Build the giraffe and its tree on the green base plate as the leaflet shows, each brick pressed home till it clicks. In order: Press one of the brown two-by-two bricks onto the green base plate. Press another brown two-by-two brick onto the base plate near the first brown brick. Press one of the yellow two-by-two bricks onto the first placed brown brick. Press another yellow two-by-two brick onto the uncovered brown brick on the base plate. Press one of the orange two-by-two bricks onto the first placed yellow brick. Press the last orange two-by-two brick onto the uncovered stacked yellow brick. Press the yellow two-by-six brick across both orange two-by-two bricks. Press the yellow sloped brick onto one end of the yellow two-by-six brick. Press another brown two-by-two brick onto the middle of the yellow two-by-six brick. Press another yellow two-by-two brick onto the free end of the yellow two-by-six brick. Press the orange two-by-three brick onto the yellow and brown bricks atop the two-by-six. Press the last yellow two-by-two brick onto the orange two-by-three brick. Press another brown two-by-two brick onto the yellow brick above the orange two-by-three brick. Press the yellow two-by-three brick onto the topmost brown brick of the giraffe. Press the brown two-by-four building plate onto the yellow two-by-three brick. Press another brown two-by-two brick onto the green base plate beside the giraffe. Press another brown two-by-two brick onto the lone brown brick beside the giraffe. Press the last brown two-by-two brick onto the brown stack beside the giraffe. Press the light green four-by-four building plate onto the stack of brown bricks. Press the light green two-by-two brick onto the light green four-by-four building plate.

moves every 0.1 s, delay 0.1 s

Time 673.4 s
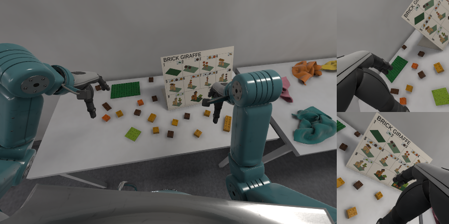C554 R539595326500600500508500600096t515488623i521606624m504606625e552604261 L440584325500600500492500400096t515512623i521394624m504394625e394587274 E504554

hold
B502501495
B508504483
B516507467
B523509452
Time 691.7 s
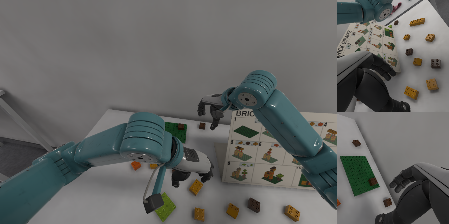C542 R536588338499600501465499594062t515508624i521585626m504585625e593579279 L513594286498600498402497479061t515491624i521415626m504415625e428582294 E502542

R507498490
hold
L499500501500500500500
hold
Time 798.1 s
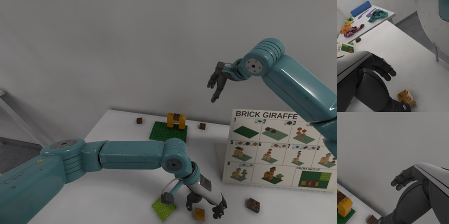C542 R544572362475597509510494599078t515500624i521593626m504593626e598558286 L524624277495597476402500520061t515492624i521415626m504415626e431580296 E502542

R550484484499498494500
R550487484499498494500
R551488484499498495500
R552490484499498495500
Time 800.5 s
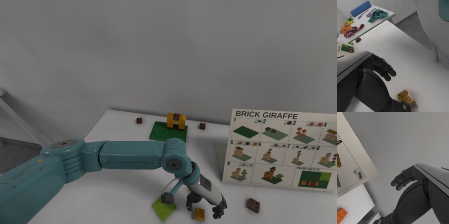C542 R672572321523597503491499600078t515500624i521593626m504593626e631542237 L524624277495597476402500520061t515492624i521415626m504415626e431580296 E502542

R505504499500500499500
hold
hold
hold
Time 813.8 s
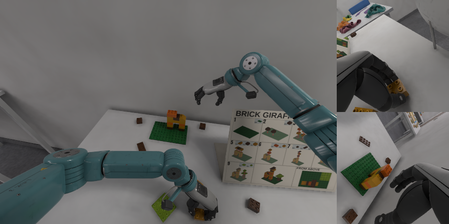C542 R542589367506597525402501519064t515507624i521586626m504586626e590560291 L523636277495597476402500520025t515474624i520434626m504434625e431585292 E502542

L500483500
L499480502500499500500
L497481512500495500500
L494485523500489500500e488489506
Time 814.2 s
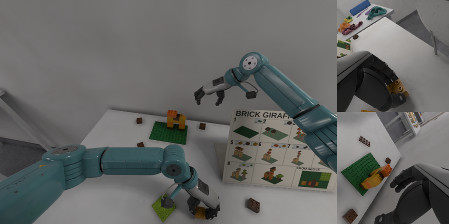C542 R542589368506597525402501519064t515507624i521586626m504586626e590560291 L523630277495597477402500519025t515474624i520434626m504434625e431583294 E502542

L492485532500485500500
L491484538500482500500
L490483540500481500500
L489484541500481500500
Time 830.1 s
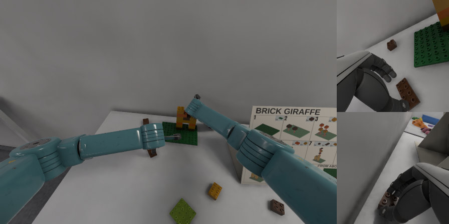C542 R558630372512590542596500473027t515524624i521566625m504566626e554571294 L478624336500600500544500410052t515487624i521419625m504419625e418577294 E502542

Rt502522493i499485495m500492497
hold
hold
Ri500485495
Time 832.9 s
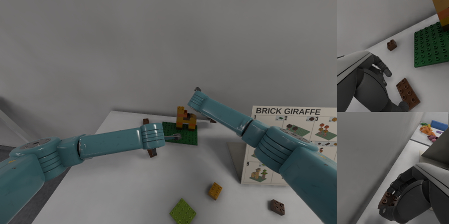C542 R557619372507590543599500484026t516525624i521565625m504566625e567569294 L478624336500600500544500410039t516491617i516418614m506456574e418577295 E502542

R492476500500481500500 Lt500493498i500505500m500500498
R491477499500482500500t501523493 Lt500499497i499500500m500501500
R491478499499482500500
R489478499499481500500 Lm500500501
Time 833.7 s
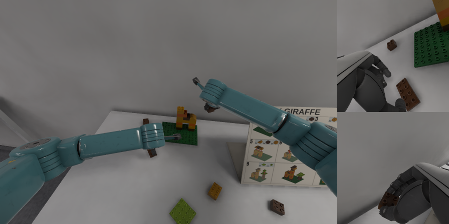C542 R547599372482590540591500541026t515525624i521565625m504566625e585563292 L478624336500600500544500410034t516487610i515420611m506456574e418577295 E502542

R483483500500482500500e508492499
R482484500500482500500e506492499
R480486499500481500500
R479488499500481501500
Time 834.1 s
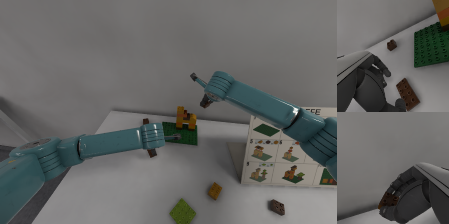C542 R540591371473590534577499564026t515525624i521565625m504566625e588559291 L478624336500600500544500410034t516487610i515419611m506456574e418577295 E502542

R478490500500481501500
R477492500500481500500
R476494499500482500500
R476497499500482500500
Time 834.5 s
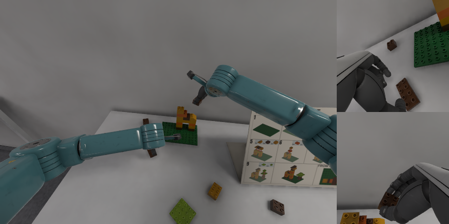C542 R530587371464590525556500583026t515525624i521565625m504566625e589557292 L478624336500600500544500410034t516487610i515419611m506456574e418577295 E502542

R476499499500481501500
R475502500500481501500e495497503
R476504500500482500500
R480505500500485500500
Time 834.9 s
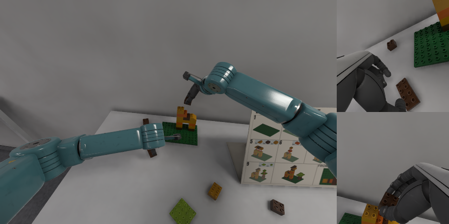C542 R519587370458590514532500595026t515525624i521565625m504566625e587557293 L478624336500600500544500410034t516487610i515419611m506456574e418577295 E502542

R486505499500489500500
R493503499500494500500
R498501500
hold
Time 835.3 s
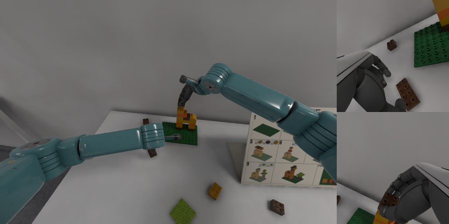C542 R513588370457590507516500599026t515525624i521565625m504566625e584557294 L478624336500600500544500410034t516487610i515419611m506456574e418577294 E502542

hold
hold
R499506500501500497500
R499511500502500494500
R499512500
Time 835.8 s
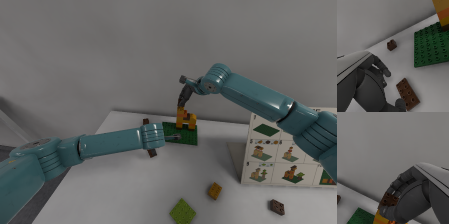C542 R513588370457590507515500599026t515525624i521565625m504566625e584557294 L478624336500600500544500410034t516487610i515419611m506456574e418577295 E502542

R499510500501500498500
R500508500
R500507500
R500507500t503523493
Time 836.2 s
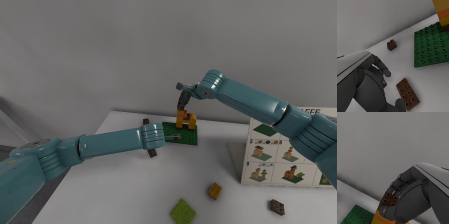C542 R513593370462592509515497599026t515525624i521565625m504566625e583559294 L478624336500600500544500410034t516487610i515419611m506456574e418577295 E502542

R501508500
R502510499t503526491i499483494m500491496
R502512499t503529490i499481493m500490496
R502510499t503532488i499479492m500489496
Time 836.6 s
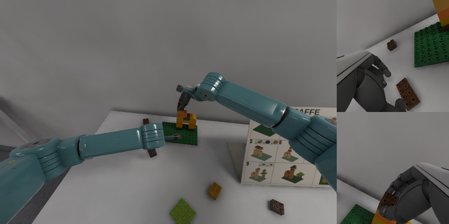C542 R513595370462592509515496599026t516525624i521565625m504566625e583560294 L478624336500600500544500410034t516487610i515419611m506456574e418577295 E502542

hold
hold
R501504499t501517496i499489497m500494498
R500500500t500499500i499500500m500499500
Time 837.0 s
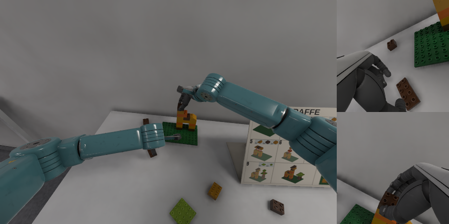C542 R513595370462592510515496599025t516525624i522565625m504566625e583560293 L478624336500600500544500410034t516487610i515419611m506456574e418577295 E502542

R500499500i500501500m500501500
R500498500t500499500i500502500m500502500
R500497500t500499500i500502500m500502500
R500494500t500498500i500502500m500502500
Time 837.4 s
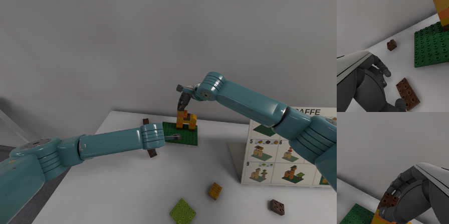C542 R513595370462592509515497599031t516522624i521568625m504568625e583560293 L478624336500600500544500410034t516487610i515419611m506456574e418577295 E502542

R500487500t500492500i500509500m500509500
R501480498500499500500t500488500i500514500m500514500
R505482486500495499500t499488500i500514500m500515500e514490497
R510489473500491499500i500509500e527493490
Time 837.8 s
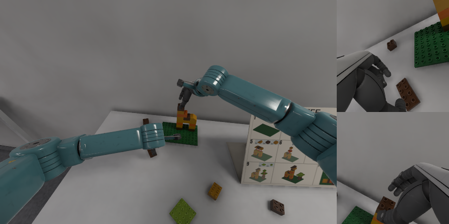C542 R513589369462592508514497599050t516514624i521579626m503579626e583557294 L478624336500600500544500410034t516487610i515419611m506456574e418577294 E502542

R515494461501487499500
R517496454501484498500t500499500m501501500
R518499450501483497500
R518502450500483498500
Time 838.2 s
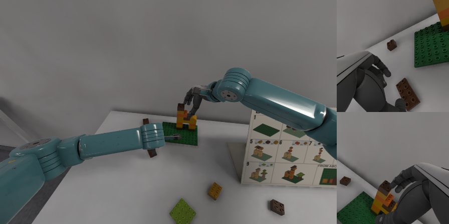C542 R519586352464593503495495600062t515508624i521585626m504585625e597556287 L478624336500600500544500410034t516487610i515419611m506456574e418577295 E502542

R518506450500483498500
R518509451500483497500e534496469
R518512452500483497500
R517515452500483497500
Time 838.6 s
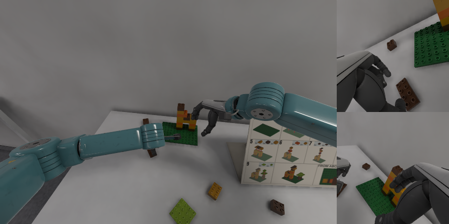C542 R526588333467594497474494596062t515508624i521585626m504585625e611556275 L478624336500600500544500410034t516487610i515419611m506456574e418577294 E502542

R517519453500483497500
R516523455499483497500
R515527458499483497500
R514531460499483497500
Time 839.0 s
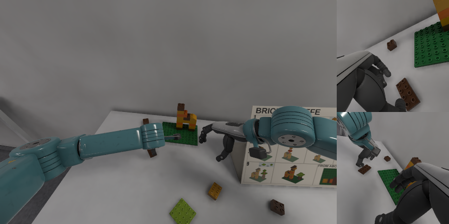C542 R534597311474596489448496585062t515508624i521585626m504585625e621555261 L478624336500600500544500410034t516487610i515419611m506456574e418577295 E502542

R513536464499484497500
R511539468499484497500
R508535476500486497500
R506527484500490498500
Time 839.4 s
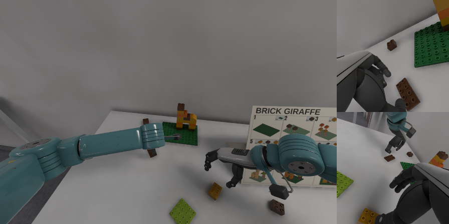C542 R539612296481597483430499571062t515508624i521585626m504585625e626556250 L478624336500600500544500410034t516487610i515419611m506456574e418577295 E502542

R503515492500495499500
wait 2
R500500501
hold
R500509501t500506500i500495500m500494500
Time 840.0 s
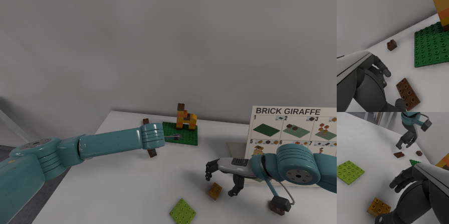C542 R540618293484597482425500566062t515508624i521585626m504585625e626557248 L478624336500600500544500410034t516487610i515419611m506456574e418577295 E502542

R500526501t500512500i500489500m500489500
R500534500t500512500i500489500m500488500e495511505
R500527500t500511500i500488500m500488500
R500515501t500510500i500487500m500488500
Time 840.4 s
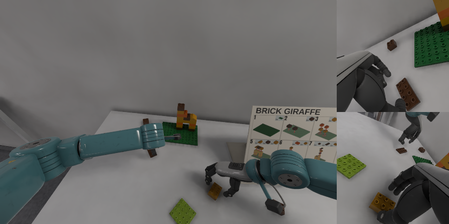C542 R540626293484597482425500566043t515518624i521576626m504576626e625560250 L478624336500600500544500410034t516487610i515419611m506456574e418577294 E502542

R500506500t500510500i500488500m500488500
R501502500t500507500i500493500m500497500
Rt501511497i499492497m500497498
Rt502524492i499485494m500493496
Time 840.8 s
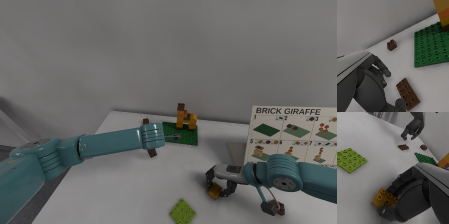C542 R540630294483597482425499566028t515523625i522566627m504566627e625561250 L478624336500600500544500410034t516487610i515419611m506456574e418577295 E502542

Rt503532487i499479491m500489495
hold
Rt503533487i498477491m500487495
hold
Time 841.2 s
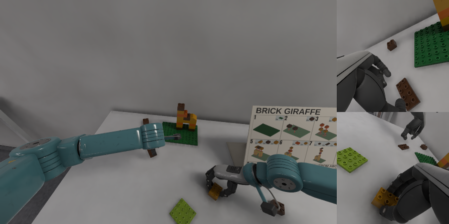C542 R540630293484597482425500566026t515525624i522566625m504566625e625561250 L478624336500600500544500410034t516487610i515419611m506456574e418577295 E502542

hold
hold
hold
R500495500
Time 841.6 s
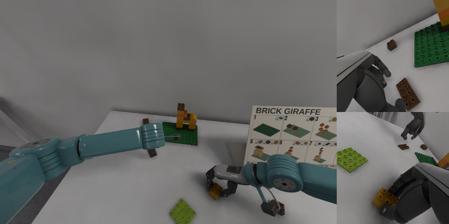C542 R540630293484597482425500566025t515525624i519565625m504565625e625561250 L478624336500600500544500410034t516487610i515419611m506456574e418577295 E502542

R500490500
R500483500
R499479501
R495477511500504500500
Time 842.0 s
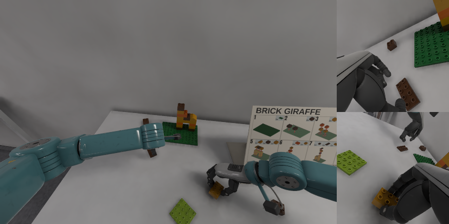C542 R540627293484597482425500566025t515525624i519566625m503565625e625560250 L478624336500600500544500410034t516487610i515419611m506456574e418577295 E502542

R491478523500509500500
R487477533499513500500t502533487m501489496
R485475539500516500500
R484473541500517500500
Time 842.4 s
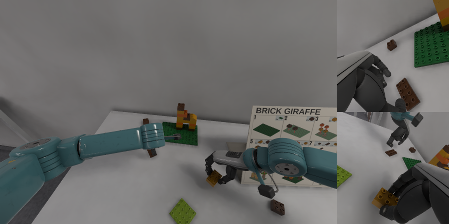C542 R538618300482597483431500572025t515525624i519566625m503565625e623559255 L478624336500600500544500410034t516487610i515419611m506456574e418577295 E502542

R484474542500517500500
R484475543501517500500
R484475543501516500500e477497532
R483476543500516500500e475495532
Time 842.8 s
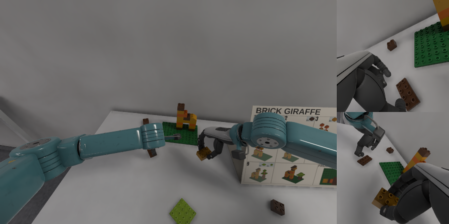C542 R530606320479597488453500588025t515525624i519566625m504566625e616561267 L478624336500600500544500410034t516487610i515419611m506456574e418577295 E502542

R483477543500517500500e472495532
R483478543501517500500e470495530
R483478544501516500500
R483479544501516500500
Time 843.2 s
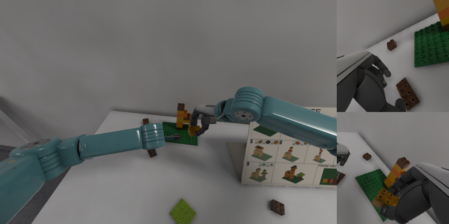C542 R523596338476597494476500597025t515525624i519566625m504566625e604559281 L478624336500600500544500410034t516487610i515419611m506456574e418577294 E502542

R483481544501517500500t501533488i501477492m501488496
R482482544501517500500
R483483543500516500500
R486486537501513499500
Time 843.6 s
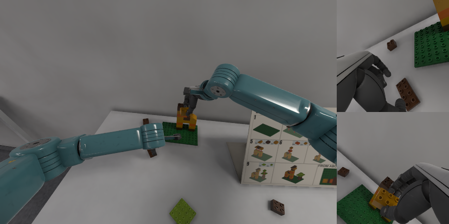C542 R516588357475597500500500600026t513525624i520565625m504566626e588555292 L478624336500600500544500410034t516487610i515419611m506456574e418577295 E502542

R489491528501510499500t504532488i500479492m500487495
R494496516501506500500e484492506
Rt505531489i499480493m500488495
hold
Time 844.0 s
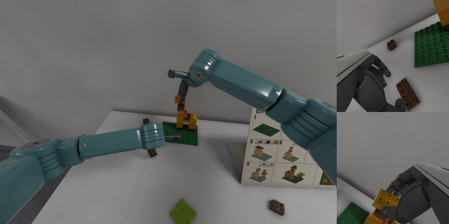C542 R512583370476597503515500599026t512525624i523564625m504566626e576551298 L478624336500600500544500410034t516487610i515419611m506456574e418577294 E502542

hold
Rt505530489i498481493
R500500500500502499500
R500499500500505499500t506530490
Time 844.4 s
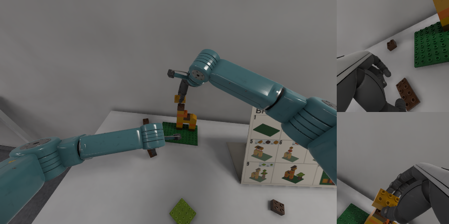C542 R512583370476597504515500599026t512525624i522565626m504566626e576550298 L478624336500600500544500410034t516487610i515419611m506456574e418577295 E502542

R500499500499507499500
R500500500499507499500
R500500500500505499500
hold
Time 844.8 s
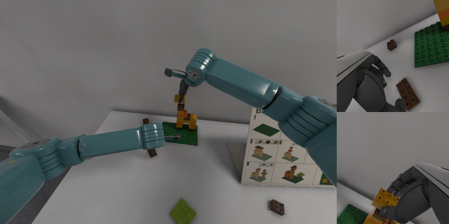C542 R512583370478597505524500597026t514525624i521565626m504566625e574550298 L478624336500600500544500410034t516487610i515419611m506456574e418577295 E502542

Rt504531489
hold
hold
R500506500500496501500
R501512500500492502500t505532489i499480493
